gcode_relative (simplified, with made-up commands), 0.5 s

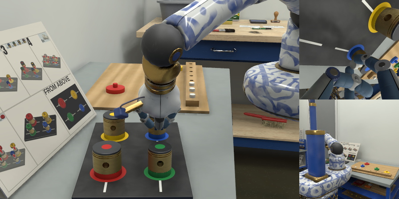R 437 386 63, 11 -52 -85, 19 -83 53, 27, tips 0 29 102, 15 10 147, -14 9 148. Base. Camera 314 1125 399, 18 -92 -34, -98 -19 0

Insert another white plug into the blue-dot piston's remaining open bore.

G91 G1 X-0.4 Y0.7 Z-12.4 A0.0 B0.0 C0.0 S11.5
